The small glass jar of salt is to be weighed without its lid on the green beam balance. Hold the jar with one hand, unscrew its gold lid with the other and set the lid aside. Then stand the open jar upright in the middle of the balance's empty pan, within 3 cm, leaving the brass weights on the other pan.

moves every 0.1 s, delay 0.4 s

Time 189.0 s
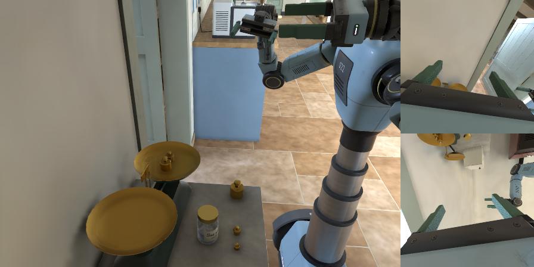C532 R538563492465516408593515467110e578622569 L537530397405507530529488595110e598586337

hold
L495503499500499499500
L488509498500497499500
L479517498500494498500
L470525497499491496500
L465533496499489495500
L463539496499489496500e499500501
L464544497499489496500e491508504
L467546498499489496500e484515508
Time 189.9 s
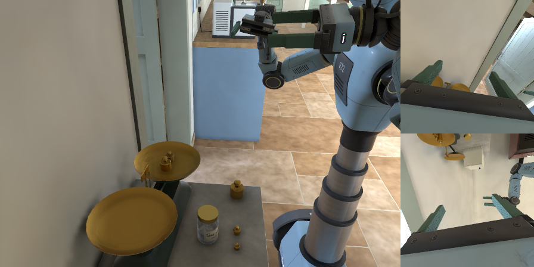C532 R538563492465516408593515467110e578622569 L530536397403510524523488597110e598586337

L471549500500489496500
L476551501500489496500
L480553502499488495500
L485555502499488495500
L489556503499489496500e491533517
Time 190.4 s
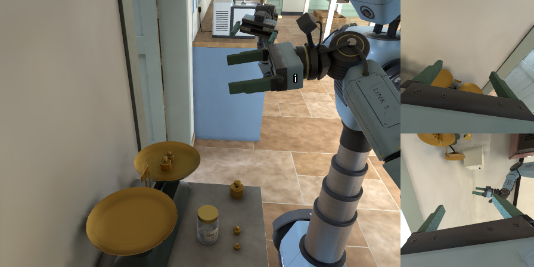C532 R538563492465516408593515467110e578622569 L512558395402518504502488599110e596588338

L494556503499489496500
L498556504499489496500
L502556505499489496500
L505556504499489496500
L509556504499489496500
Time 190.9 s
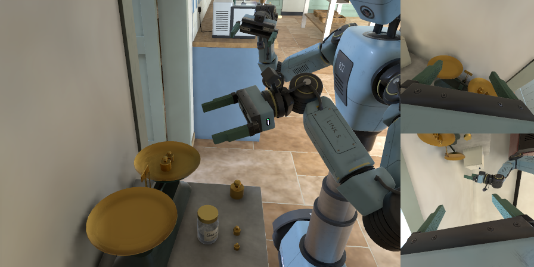C532 R538563492465516408593515467110e578622569 L503587397405526484481490598110e588604346

L512555504499488497500
L514554503499488497500
L516552502499489496500
L518549501499489496500
L517543500499489497500
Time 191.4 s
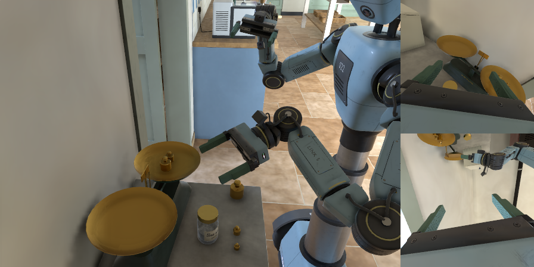C532 R538563492465516408593515467110e578622569 L506617399412532464460493592110e588619355

L516537499499490497500
L513529499499492497500
L510521499499494498500
L506512499
L503505499500499499500
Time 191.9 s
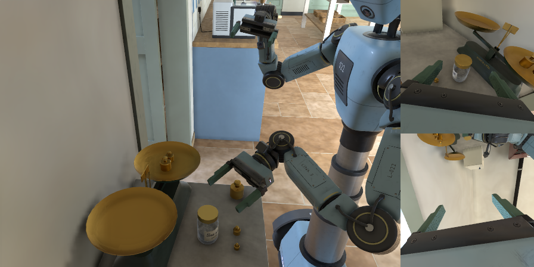C532 R538563492465516408593515467110e578622569 L514642400424536446442498581110e593632364

hold
hold
L498500500
L491504496
L484509490
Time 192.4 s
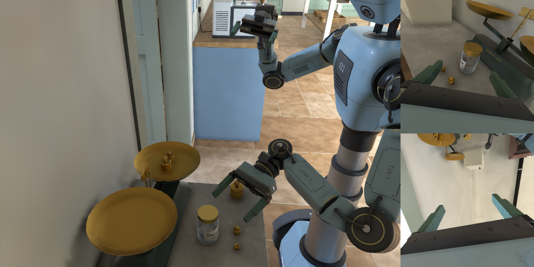C532 R538563492465516408593515467110e578622569 L518650399429537441436500577110e595636368

L478513485
L476514483500500501470
L476513482
L478511482501500500500
L483508486
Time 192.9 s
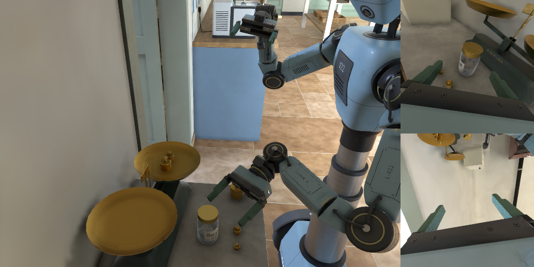C532 R538563492465515408593515467110e578622569 L514653397429538441436500577110e595636367

L489506490
L494503495
hold
hold
L500500501500500500460
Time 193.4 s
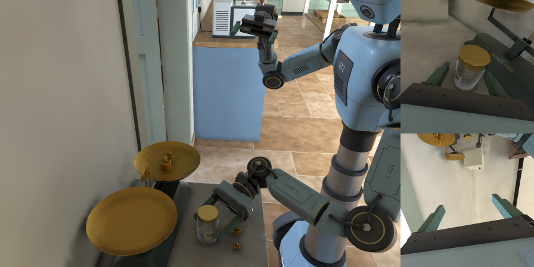C532 R538563492465516408593515467110e578622569 L502659388429538441436499577080e593634366

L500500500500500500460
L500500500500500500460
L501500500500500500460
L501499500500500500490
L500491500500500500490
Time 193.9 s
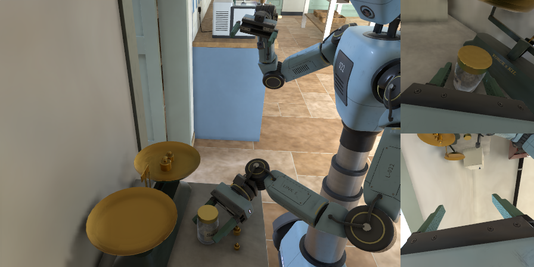C532 R538563492465515408593515467110e578622569 L501659388429538441436499577063e592633366

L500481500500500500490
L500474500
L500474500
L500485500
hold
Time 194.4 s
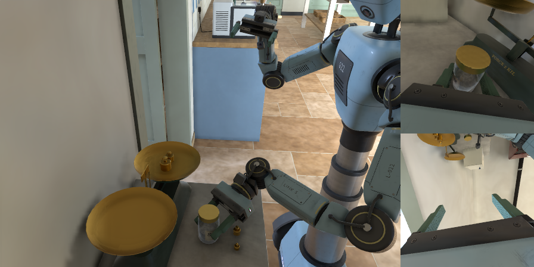C532 R538563492465516408593515467110e578622569 L501657388429538441436500577055e592633366

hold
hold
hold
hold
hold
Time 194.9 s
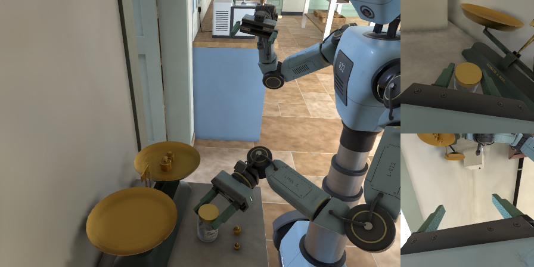C532 R538563492465515408593515467110e578622569 L501649388429538441436500577058e591631364

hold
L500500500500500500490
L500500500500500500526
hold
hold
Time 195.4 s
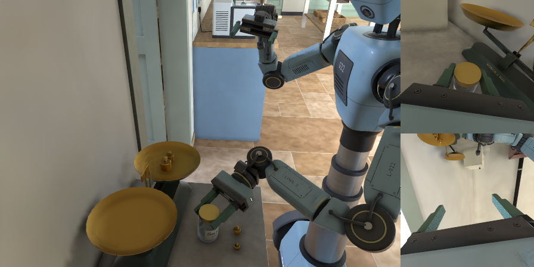C532 R538563492465515408593515467110e578622569 L501649388429538441436500577054e591631364

hold
hold
hold
L500506500
L501518500
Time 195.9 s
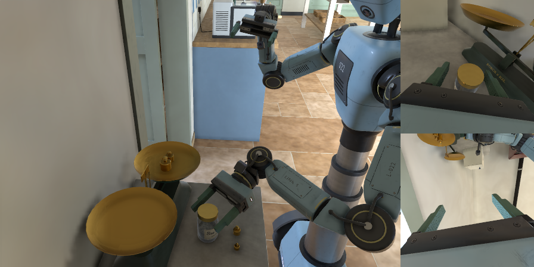C532 R538563492465515408593515467110e578622569 L501649388429538441436500577080e590631364

L501525500
L501524500499500500500
L501517500
L501509501
hold
hold
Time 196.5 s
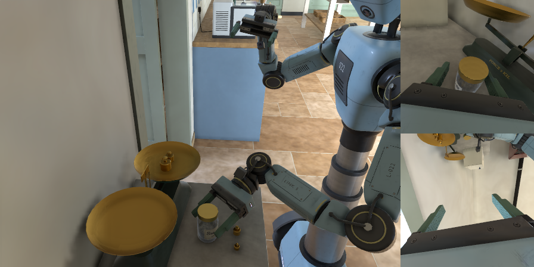C532 R538563492465516408593515467110e578622569 L502655388429538441436500577080e592632365

L500499500500500500460
L500499500500500500460
L500499500500500500460
L500500499500500500460
L500500499500500500490
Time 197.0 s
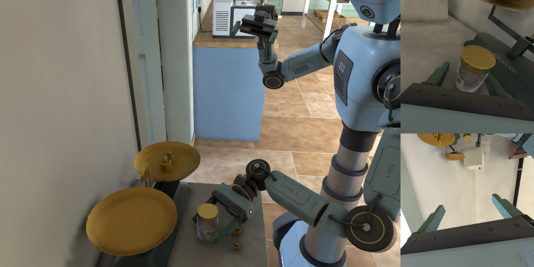C532 R538563492465515408593515467110e578622569 L502660388429537440436500577080e593634366

L500500499500500500490
L500495500500500500490
L500486500
L499477500
L500473500
L500478500
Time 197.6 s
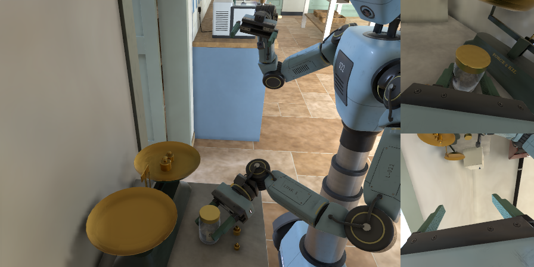C532 R538563493465515408593515467110e578622569 L502659388429537440436500577055e593634366

L500489500
hold
hold
R500503496500501494470 L501499502500501499500
R499506491501502488500 L502498504500504498500
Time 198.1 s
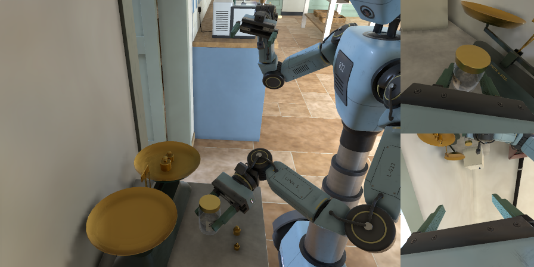C532 R538563492465515408593515467110e578622569 L502649388429537441436500577055e591631364

R498509484501504481500 L503497506500507498500
R497512480501506475500 L504497507500509497500
R497514476501508471500 L505497509499512496500
R496516473502510470500 L506496511499514495500
R497517471502511471500e482490477 L507496513499516495500
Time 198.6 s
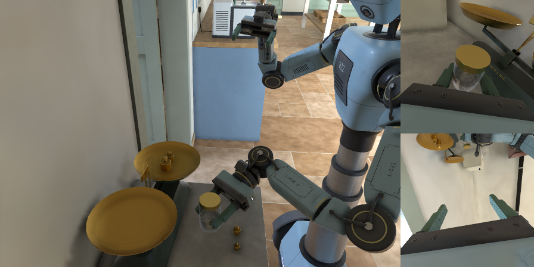C532 R538565491465519408594507466092e577621568 L502649389428538442438501578055e591631363

R497518471502512471500 L507495513498517495500
R497518472502513471500 L507495514498517496500
R496517472502515472500 L508494514498517496500
R496518472502516473500 L508494514498518496500
R497518472502517473500 L508494514498519497500
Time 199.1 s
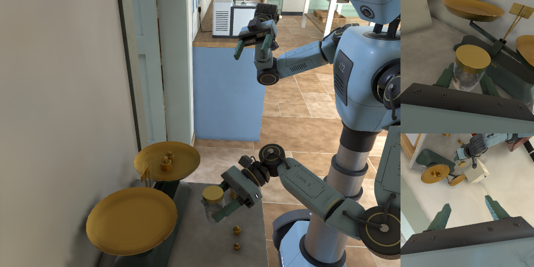C532 R536572477466539414580463452080e569615561 L505647394420543460458506590055e594625356

R497518473502518474500 L509495515498519498500
R497519473503519475500 L509494515498518499500
R497519473503520476500 L509494514498518499500
R497519473504521477500e493487475 L509494514498518500500
R497519474504522478500e493484478 L509494514498518500500
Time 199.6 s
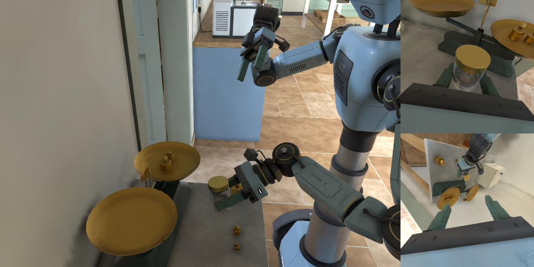C532 R534582462470559425536434434080e562610546 L509644401414548486490512599055e598615347

R497519475504523479500e494483480 L510493515498518501500
R498520475504524480500e494480481 L510493514498519502500
R497520475504524481500e494477480 L510494513498518502500
R497520476505525482500e495476480 L509494513498517502500
R497520477505526483500e496474479 L509493513499517503500
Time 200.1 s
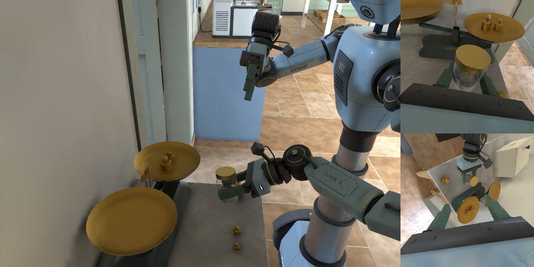C532 R532592448475576440479436426080e558604531 L514642409414549513524516596055e602603340

R497520478506526484500e498473477 L509494512499516503500
R498520480506526485500e501478474 L508495510499514503500
R498518483505525487500 L506495509499512503500
R498517485505522490500e506492475 L506496508500510503500
R498516488504517493500e504489480 L505497506500507502500
